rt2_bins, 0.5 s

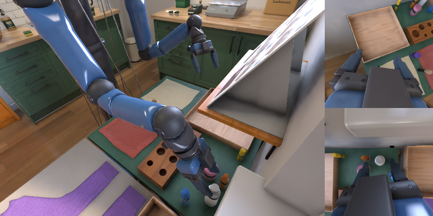R 733 -229 134, 52 10 -85, 18 -98 0, 61. L 480 245 184, 56 -32 -76, -50 -87 0, 94. Base. Camera 781 -453 608, -49 55 -68, 79 61 -7

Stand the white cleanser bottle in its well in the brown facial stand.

0 137 129 96 128 128 128 91 128 128 128 128 128 128 0 128 128 128
